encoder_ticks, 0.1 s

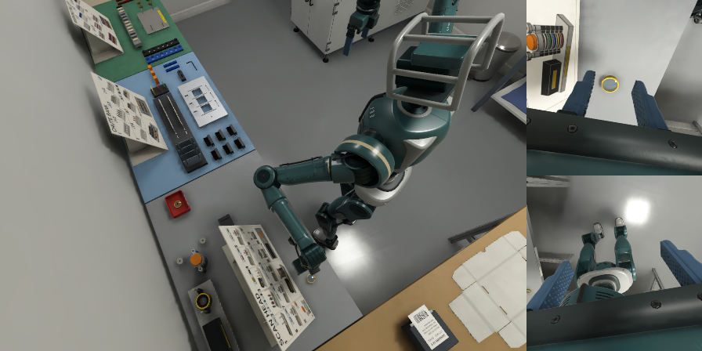R joints 154 35 -111 102 -37 99 -118, 324 -139 1352, 0 0 -100, 0 -100 0, 110. L joints 67 33 113 125 111 93 -3, -3 526 959, 0 0 -100, -37 -93 0, 48. Torso joints 486. Base. Camera -4 702 2004, 32 -31 -90, -75 -66 -5
3796,2447,788,3208,1624,3178,702,110,2814,2428,3332,3474,3310,3108,2009,48,486,0,0,2048

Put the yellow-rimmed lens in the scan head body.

3796,2446,788,3208,1624,3178,702,110,2767,2500,3409,3413,3338,3076,1975,48,486,0,0,2048
